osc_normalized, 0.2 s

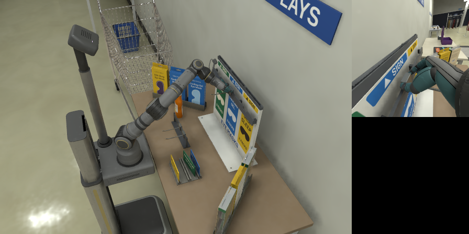R 636 -8 384, 79 -2 -62, -2 -100 0, 14, tips 14 20 104, 13 56 105, 6 38 53. Base. Camera 10 -1111 1344, 21 70 -68, 95 -30 -3

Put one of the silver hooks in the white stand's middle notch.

[0.000, 0.000, 0.000, 0.000, 0.000, 0.000, 0.61, -0.005, -0.016, 0.001, 0.000, 0.021, 0.000, 0.000, 0.000, 0.000, 0.000, 0.000, 0.000]
